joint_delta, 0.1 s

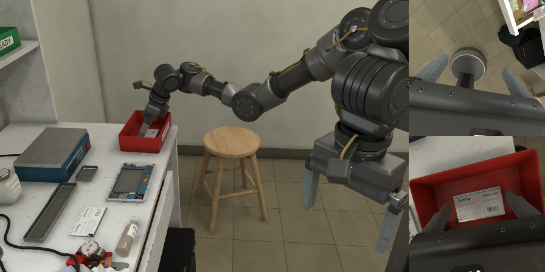R joints 16 42 66 62 -58 -78 -145, 360 -838 37, 29 -31 -91, -74 -67 0, 110. L joints 129 -8 -129 87 -46 41 -172, 527 -6 275, 0 0 -100, 0 -100 0, 110. Torso joints 702. Camera 960 191 656, -56 -67 -49, -76 65 -1

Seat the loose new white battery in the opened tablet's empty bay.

R557501542524440418508500
